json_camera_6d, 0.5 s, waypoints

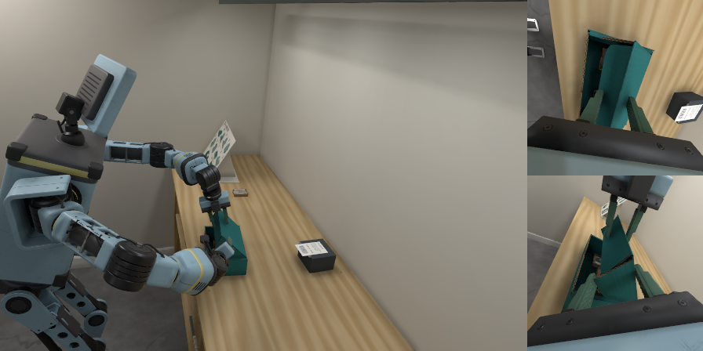R -154 259 1279, 2 -17 99, 77 -63 -12, 65. L -171 185 1379, 16 87 46, 97 -23 11, 42. Base. Camera 1754, 10 -91 -41
{"right": {"position": [-0.154, 0.259, 1.279], "rotation": [-0.638, -0.761, -0.120, 0.770, -0.627, -0.119], "gripper": 0.065}, "left": {"position": [-0.171, 0.185, 1.379], "rotation": [-0.200, -0.426, 0.882, 0.967, -0.231, 0.108], "gripper": 0.042}, "base": [0.000, 0.000, 0.000]}

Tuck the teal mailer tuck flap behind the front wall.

{"right": {"position": [-0.154, 0.259, 1.279], "rotation": [-0.638, -0.761, -0.120, 0.770, -0.627, -0.119], "gripper": 0.080}, "left": {"position": [-0.171, 0.187, 1.381], "rotation": [-0.202, -0.426, 0.882, 0.965, -0.238, 0.107], "gripper": 0.042}, "base": [0.000, 0.000, 0.000]}
